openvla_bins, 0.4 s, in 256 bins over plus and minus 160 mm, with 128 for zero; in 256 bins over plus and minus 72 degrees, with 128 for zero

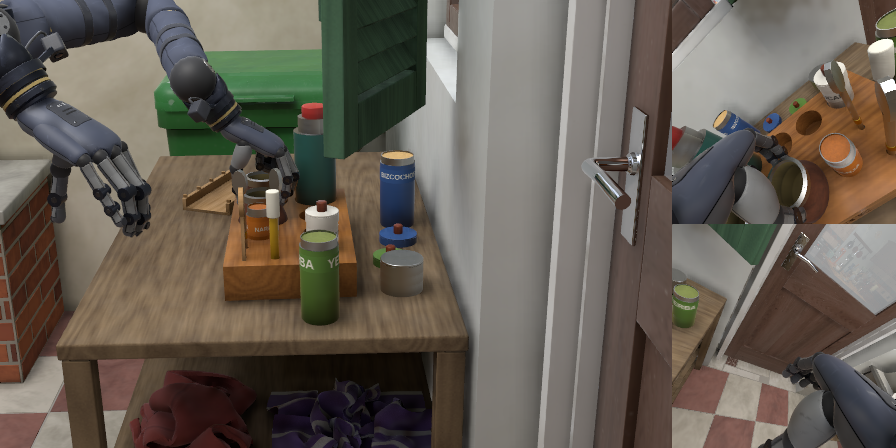R -263 -9 1037, 2 94 35, 96 9 -27, 87, tips 16 -4 125, 21 97 125, 4 98 125, -12 98 121, -28 98 106. L -118 -46 1544, 2 93 36, -100 3 -1, 50, tips 15 -10 125, 24 -74 125, 6 -75 125, -10 -42 56, -22 -41 51. Base. Camera 1321, -1 -94 -35

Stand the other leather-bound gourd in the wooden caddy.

128 128 128 128 128 128 230 128 128 128 128 128 128 128 128 128 128 128 128 128 128 128 128 128 128 128 128 128 142 127 148 130 129 116 130 128 118 130 128 128 128 128 128 128 128 128 128
